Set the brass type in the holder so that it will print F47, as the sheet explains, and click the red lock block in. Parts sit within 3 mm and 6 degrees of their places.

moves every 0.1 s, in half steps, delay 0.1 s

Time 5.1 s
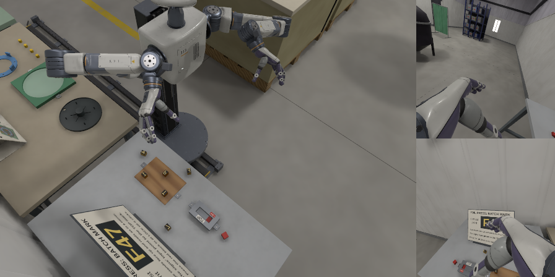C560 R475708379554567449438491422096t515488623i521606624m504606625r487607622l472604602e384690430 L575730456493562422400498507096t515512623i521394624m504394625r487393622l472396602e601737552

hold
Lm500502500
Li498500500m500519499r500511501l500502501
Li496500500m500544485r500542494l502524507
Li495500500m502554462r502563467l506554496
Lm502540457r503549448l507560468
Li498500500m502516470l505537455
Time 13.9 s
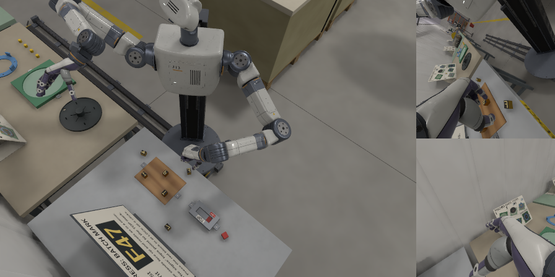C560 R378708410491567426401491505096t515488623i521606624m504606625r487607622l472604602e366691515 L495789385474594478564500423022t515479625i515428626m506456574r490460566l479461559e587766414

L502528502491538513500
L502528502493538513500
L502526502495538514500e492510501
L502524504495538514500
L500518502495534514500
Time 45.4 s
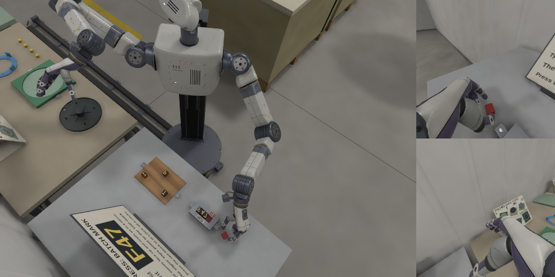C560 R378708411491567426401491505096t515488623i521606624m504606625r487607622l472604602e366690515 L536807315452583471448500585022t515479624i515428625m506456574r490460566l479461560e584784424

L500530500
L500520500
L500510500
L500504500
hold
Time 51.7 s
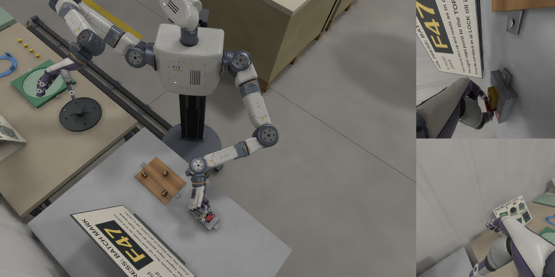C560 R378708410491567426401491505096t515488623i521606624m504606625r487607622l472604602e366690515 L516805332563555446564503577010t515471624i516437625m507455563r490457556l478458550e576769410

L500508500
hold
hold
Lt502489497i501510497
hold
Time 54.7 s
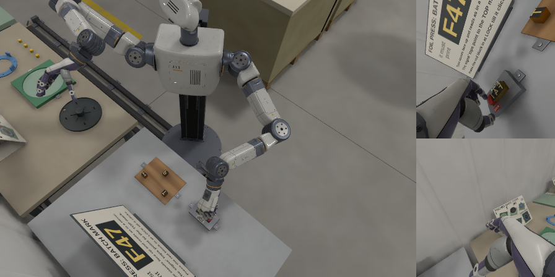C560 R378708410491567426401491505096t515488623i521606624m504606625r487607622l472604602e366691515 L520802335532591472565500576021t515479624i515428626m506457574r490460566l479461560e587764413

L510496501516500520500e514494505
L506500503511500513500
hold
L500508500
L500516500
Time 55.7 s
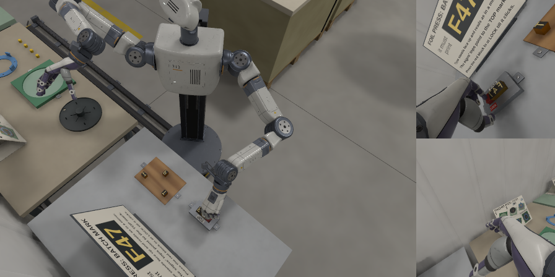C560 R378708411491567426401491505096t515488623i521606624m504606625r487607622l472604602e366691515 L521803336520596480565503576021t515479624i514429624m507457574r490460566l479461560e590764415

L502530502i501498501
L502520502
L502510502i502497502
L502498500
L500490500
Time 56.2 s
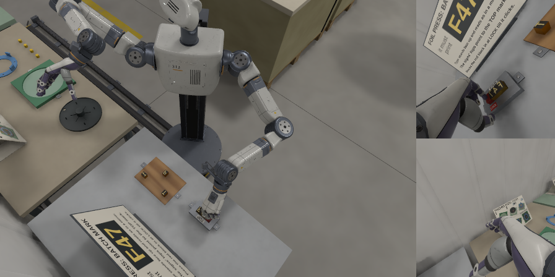C560 R378709411491567426401491505096t515488623i521606624m504606625r487607622l472604602e366691515 L521803336520596481565501576021t515479624i515428626m507457574r490460566l479461560e591764415

L494484495504502498500
L489484489
L482500480i499501499
L480520476
L484530478
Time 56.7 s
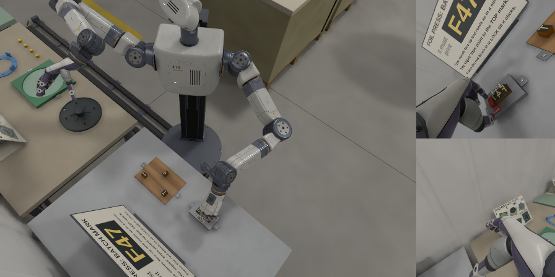C560 R378708411491567426401491505096t515488623i521606624m504606625r487607622l472604602e366691515 L519802333521596482566500575022t515479624i516427626m506457574r490460566l479461560e588763413

L491530487
L496520498
hold
hold
Li500501500
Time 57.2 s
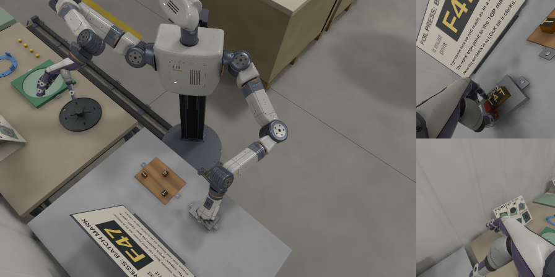C560 R378708411491567426401491505096t515488623i521606624m504606625r487607622l472604602e366690515 L517806331521596482566500575022t515479624i515427625m506457574r490460566l479461560e584765412

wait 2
Lt500496500i500504500
hold
Lt500496500i500504500
Lt500497500i500505500
Lt500497500
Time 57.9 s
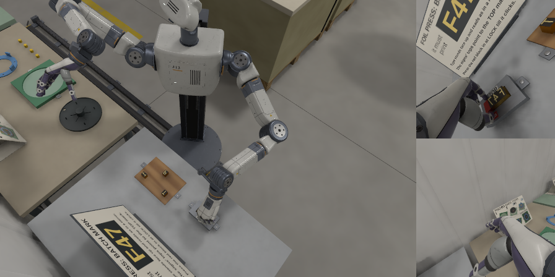C560 R378708411491567426401491505096t515488623i521606624m504606625r487607622l472604602e366691515 L517806331521596482566500575017t515475624i515430625m506457574r490460566l479461560e585765412

Lt500497500i500505500
Lt500497500i501505500
Lt500497500i501506500
Lt500501500i501506500
Lt500498500i500504499
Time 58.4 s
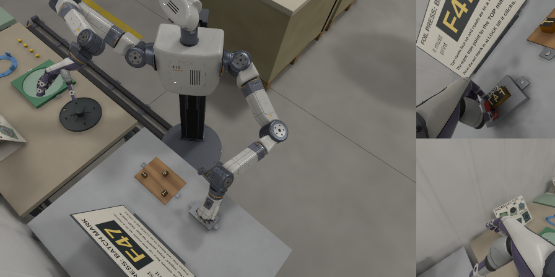C560 R378708411491567426401491505096t515488623i521606624m504606625r487607622l472604602e366691515 L517806331521596482566500575011t515472624i515435626m507457574r490460566l479461560e585765412

Lt500492498i501509497m500500498r500500499l500499499
Lt501486496i502513495m500500497r500500497l501500497
Lt501485496i502514496m500500497l501500497
L500500500i502515496m500500497r500500497l501500497
L500498500m500500497r500500497l501500497
L500496498m500500497r500500497
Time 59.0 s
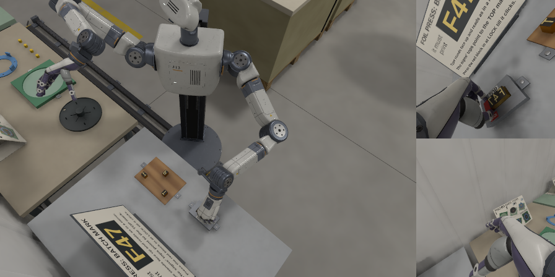C560 R378708411491567426401491505096t515488623i521606624m504606625r487607622l472604602e366691515 L517806331521596482566500575009t515470624i515436626m507456570r490460562l479461556e584765412

L500494498t501491498i502510497m500500497r500500497l500500498
Lt500494499i501506498m500500497r500500497l500499498
Lt500493498i501507498m500500497r499499498
Lt500491498i501509498m500500497l500499499
Lt500490497i501510497m500499498r500499499l500499499
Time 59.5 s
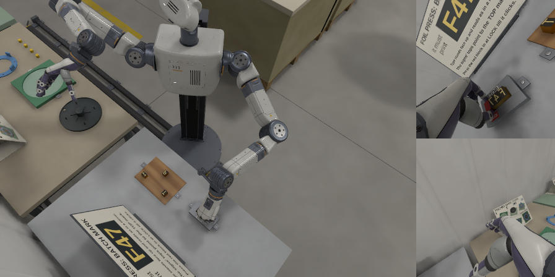C560 R378709410491567426401491505096t515488623i521606624m504606625r487607622l472604602e366691515 L517806331521596483566499575010t516471625i515436626m507456566r490460558l479460553e584765412

Lt500488497i502512497m500499498
Lt500494498i501506498m500499500
L500494500t500501500i500499500m500501501r500500501l500501501
L500492500t500502500i500497500m500501501
L500492502t500504500i500496500
L500496502t500509500i500490500m500500502r500501502l500500502
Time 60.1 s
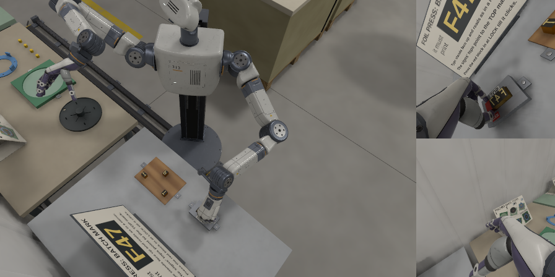C560 R378708410491567426401491505096t515488623i521606624m504606625r487607622l472604602e366691515 L517805331521596482566500575013t516473625i516435626m507456564r490459558l478460553e584764412

L500496502t499513500i499486500m500500506r500502503l500500503
L501486508498500498500t499510500r500502503l500500503
L504472522m499500506r500500502l500500503
L506454541494500495500t500501500i500499500m499500504r500500502
L510440557493500491500r500500502l500500502e535474512
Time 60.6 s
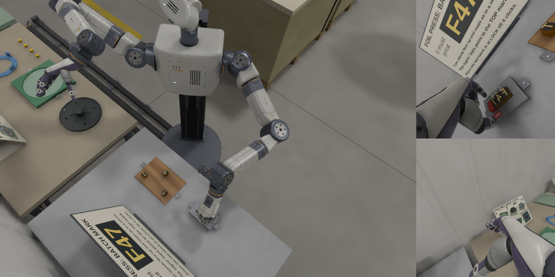C560 R378709410491567426401491505096t515488623i521606624m504606625r487607622l472604602e366691515 L517802333522596481566500575032t515486625i515420626m507456571r491461562l478460556e586763412

L511432567491500489500m500500502r500500502e541468514
L513430572493500489500
L511432573493500491500r500499502l501501501
L511430571493500491500l501501501
L511436567493500489500
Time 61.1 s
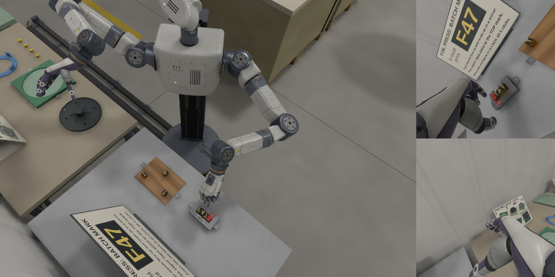C560 R378709410491567426400491505096t515488623i521606624m504606625r487607622l472604602e366691515 L521784350529592474566501575032t515486625i515421626m506456574r491460565l479461559e596755416

L510444557495498491500
L506460541497500494500
L504476522498500496500
L501490508
hold
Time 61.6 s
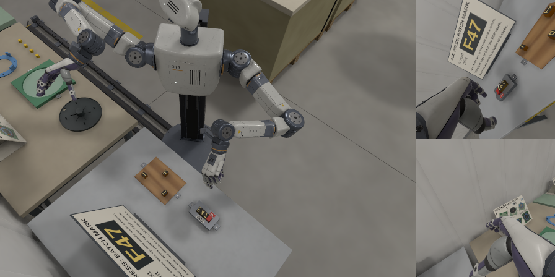C560 R378708411491567426401491505096t515488623i521606624m504606625r487607622l472604602e366690515 L523773360534589470566501575032t515486625i515421626m506456574r491460566l479461559e599752417

hold
hold
hold
hold
hold
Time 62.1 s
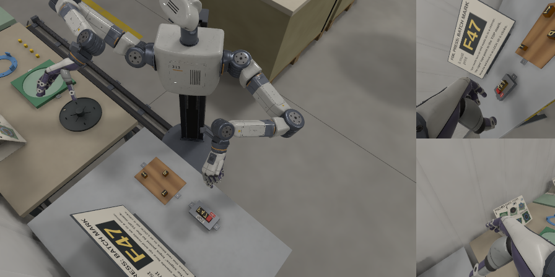C560 R378709410491567426401491505096t515488623i521606624m504606625r487607622l472604602e366690515 L523773361534589470566500575032t515486625i515421626m506456574r491460566l479461559e598752417

hold
hold
hold
hold
hold
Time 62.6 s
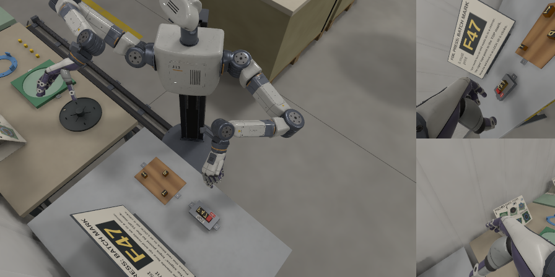C560 R378709410491567426401491505096t515488623i521606624m504606625r487607622l472604602e366690515 L523773361534589470566500575032t515486625i515421626m506456574r491460566l479461559e598752417

done
